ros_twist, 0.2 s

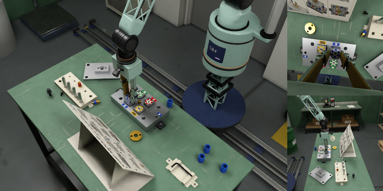R 792 -36 105, -1 1 -100, -1 -100 -1, 45. Base. Camera 1390 741 1198, -44 -50 -75, -74 67 -1

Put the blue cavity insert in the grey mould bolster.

twist: {linear: {x: 0.000, y: -0.001, z: -0.026}, angular: {x: 0.00, y: 0.00, z: 0.00}}
gripper: {position: 0.035}
cmd_vel: {linear: {x: 0.000, y: 0.000}, angular: {z: 0.00}}
